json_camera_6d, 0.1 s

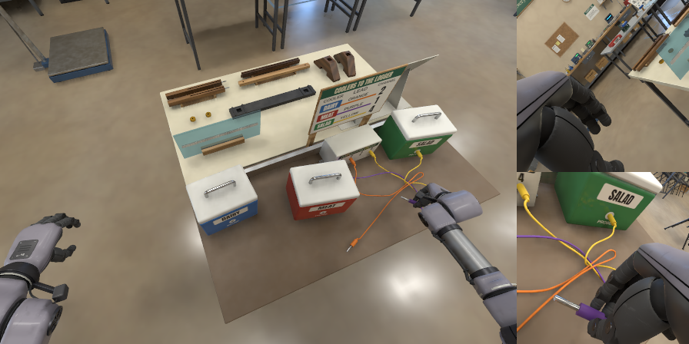R 577 109 845, -6 50 87, 57 -69 44, 8, tips 14 34 124, 21 57 126, 5 56 125, -12 43 56, -28 40 51. L -466 162 581, -18 16 97, 7 99 -15, 40, tips 15 -19 124, 23 -75 126, 5 -74 125, -13 -75 122, -34 -75 110. Base. Head -15 60. Camera 1659, 0 -50 -87
{"right": {"position": [0.577, 0.109, 0.845], "rotation": [-0.820, -0.521, 0.238, 0.569, -0.694, 0.441], "gripper": 0.008, "thumb": [0.014, 0.034, 0.124], "index": [0.021, 0.057, 0.126], "middle": [0.005, 0.056, 0.125], "ring": [-0.012, 0.043, 0.056], "little": [-0.028, 0.040, 0.051]}, "left": {"position": [-0.466, 0.162, 0.581], "rotation": [0.982, -0.043, 0.186, 0.072, 0.986, -0.153], "gripper": 0.040, "thumb": [0.015, -0.019, 0.124], "index": [0.023, -0.075, 0.126], "middle": [0.005, -0.074, 0.125], "ring": [-0.013, -0.075, 0.122], "little": [-0.034, -0.075, 0.110]}, "base": [0.000, 0.000, 0.000], "head": [-0.261, 1.048]}

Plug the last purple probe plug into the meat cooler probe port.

{"right": {"position": [0.578, 0.109, 0.845], "rotation": [-0.820, -0.520, 0.239, 0.569, -0.694, 0.441], "gripper": 0.000, "thumb": [0.016, 0.044, 0.121], "index": [0.020, 0.050, 0.124], "middle": [0.005, 0.052, 0.123], "ring": [-0.012, 0.043, 0.056], "little": [-0.027, 0.040, 0.051]}, "left": {"position": [-0.466, 0.162, 0.581], "rotation": [0.982, -0.043, 0.185, 0.072, 0.986, -0.153], "gripper": 0.040, "thumb": [0.015, -0.019, 0.124], "index": [0.023, -0.074, 0.126], "middle": [0.005, -0.074, 0.125], "ring": [-0.014, -0.074, 0.122], "little": [-0.034, -0.075, 0.110]}, "base": [0.004, 0.059, -0.038], "head": [-0.261, 1.048]}
